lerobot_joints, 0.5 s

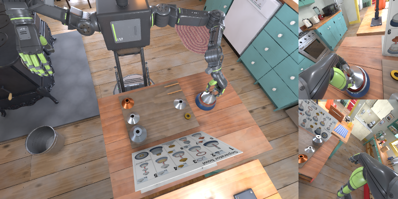R joints 7 120 31 111 -66 79 -146, 369 -325 383, 0 0 -100, 100 0 0, 96, tips 15 -12 123, 21 106 124, 4 106 125, -13 107 122, -28 104 102. L joints 80 79 -79 109 54 -70 87, 507 428 110, 20 -19 -96, -69 -72 0, 23, tips 15 -20 124, 15 -72 126, 6 -44 67, -10 -42 59, -22 -40 54. Torso joints 399. Base. Camera 825 -18 827, -43 10 -90, 19 98 1
{"right_j1.pos": 7.3, "right_j2.pos": 120.2, "right_j3.pos": 31.1, "right_j4.pos": 111.1, "right_j5.pos": -66.2, "right_j6.pos": 78.9, "right_j7.pos": -145.7, "right_grip.pos": 100, "right_thumb_x.pos": 14.9, "right_thumb_y.pos": -12.0, "right_thumb_z.pos": 123.1, "right_index_x.pos": 21.1, "right_index_y.pos": 105.6, "right_index_z.pos": 124.2, "right_middle_x.pos": 3.9, "right_middle_y.pos": 106.3, "right_middle_z.pos": 125.3, "right_ring_x.pos": -12.5, "right_ring_y.pos": 106.7, "right_ring_z.pos": 121.6, "right_little_x.pos": -28.1, "right_little_y.pos": 104.3, "right_little_z.pos": 102.2, "left_j1.pos": 79.6, "left_j2.pos": 79.0, "left_j3.pos": -78.9, "left_j4.pos": 108.6, "left_j5.pos": 54.1, "left_j6.pos": -69.7, "left_j7.pos": 87.2, "left_grip.pos": 24, "left_thumb_x.pos": 15.4, "left_thumb_y.pos": -19.9, "left_thumb_z.pos": 124.2, "left_index_x.pos": 14.9, "left_index_y.pos": -71.9, "left_index_z.pos": 125.5, "left_middle_x.pos": 6.5, "left_middle_y.pos": -43.9, "left_middle_z.pos": 66.7, "left_ring_x.pos": -9.6, "left_ring_y.pos": -41.7, "left_ring_z.pos": 58.9, "left_little_x.pos": -21.6, "left_little_y.pos": -39.9, "left_little_z.pos": 53.9, "t1.pos": 399.5, "forward.pos": 0.0, "left.pos": 0.0, "turn_left.pos": 0.0}

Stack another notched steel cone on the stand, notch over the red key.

{"right_j1.pos": 7.3, "right_j2.pos": 120.3, "right_j3.pos": 30.9, "right_j4.pos": 111.0, "right_j5.pos": -66.2, "right_j6.pos": 78.8, "right_j7.pos": -145.7, "right_grip.pos": 100, "right_thumb_x.pos": 14.9, "right_thumb_y.pos": -12.0, "right_thumb_z.pos": 123.1, "right_index_x.pos": 21.1, "right_index_y.pos": 105.6, "right_index_z.pos": 124.3, "right_middle_x.pos": 3.9, "right_middle_y.pos": 106.3, "right_middle_z.pos": 125.3, "right_ring_x.pos": -12.6, "right_ring_y.pos": 106.7, "right_ring_z.pos": 121.6, "right_little_x.pos": -28.2, "right_little_y.pos": 104.3, "right_little_z.pos": 102.2, "left_j1.pos": 89.1, "left_j2.pos": 74.7, "left_j3.pos": -78.4, "left_j4.pos": 112.3, "left_j5.pos": 57.1, "left_j6.pos": -83.7, "left_j7.pos": 92.1, "left_grip.pos": 34, "left_thumb_x.pos": 15.4, "left_thumb_y.pos": -14.1, "left_thumb_z.pos": 124.2, "left_index_x.pos": 14.9, "left_index_y.pos": -79.5, "left_index_z.pos": 125.5, "left_middle_x.pos": 6.5, "left_middle_y.pos": -43.5, "left_middle_z.pos": 74.4, "left_ring_x.pos": -9.5, "left_ring_y.pos": -40.3, "left_ring_z.pos": 64.9, "left_little_x.pos": -20.7, "left_little_y.pos": -39.0, "left_little_z.pos": 59.3, "t1.pos": 399.5, "forward.pos": 0.0, "left.pos": 0.1, "turn_left.pos": 0.0}
